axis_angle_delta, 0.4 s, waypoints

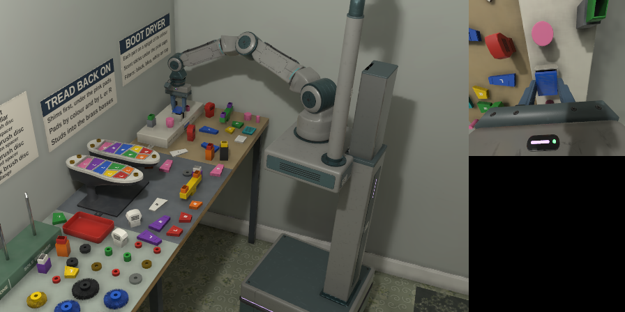R 742 -40 102, 0 1 -100, 99 17 0, 41. Base. Camera -549 1709 1174, 42 -74 -52, -86 -51 3

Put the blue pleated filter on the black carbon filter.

position: 0.1 0.0 -1.0; rotation: 0.77 -0.26 0.58 0.3; gripper: 3.6
base: 0.0 0.0 0.0
